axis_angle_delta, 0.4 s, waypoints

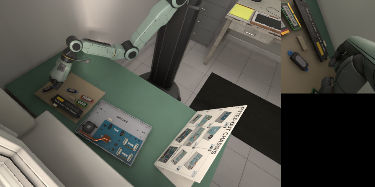R 708 -366 62, 14 -41 -90, 96 27 2, 17, tips 22 31 129, 23 82 131, 7 52 90, -13 49 79. Base. Camera 991 291 836, -52 -24 -82, -51 86 7

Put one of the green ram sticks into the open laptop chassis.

position: -1.4 -6.6 -2.3; rotation: 0.28 -0.14 0.95 2.7; gripper: 1.7; thumb: 0.0 0.0 0.0; index: 0.0 0.0 0.0; middle: 0.0 0.0 0.0; ring: 0.0 0.0 -0.1
base: 0.0 0.0 0.0
